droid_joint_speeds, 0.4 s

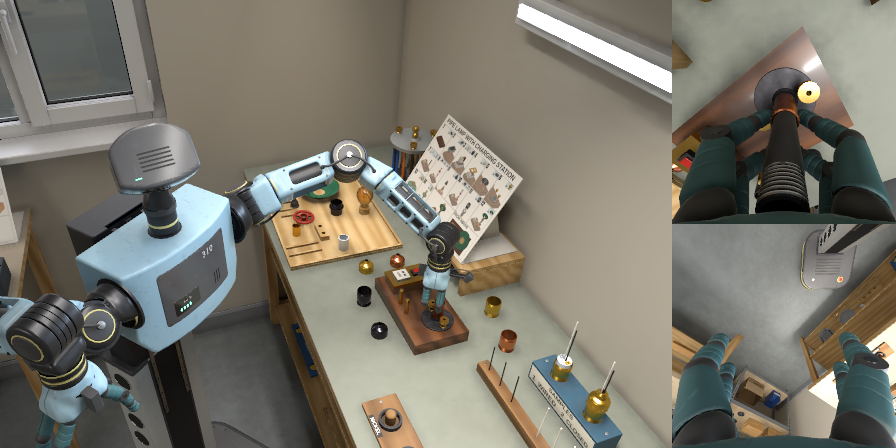R joints 37 134 -9 116 -43 102 103, 271 -389 425, 0 0 -100, 0 100 0, 112, tips 19 -66 131, 19 66 131, -19 66 131, -19 -66 131. L joints -60 127 27 76 -61 61 -71, 503 454 97, -1 1 -100, 24 -97 -2, 22, tips 19 20 131, 19 -18 130, -19 -5 127, -19 6 127. Torso joints 766. Base. Camera 835 -630 1175, -41 69 -59, 86 51 0

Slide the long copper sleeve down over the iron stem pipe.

[0.00, 0.00, 0.00, 0.00, 0.00, 0.00, 0.00, 0.00, 0.000, 0.000, 0.000, 0.000, 0.000, 0.000, 0.000, 0.000, 0.000, 0.000, 0.000, 0.000, 0.00, 0.00, 0.00, 0.00, 0.00, 0.00, 0.00, 0.79, 0.000, 0.040, 0.011, 0.000, -0.064, 0.027, 0.000, -0.027, 0.010, 0.000, 0.027, 0.011, 0.000, 0.000, 0.000, 0.000]
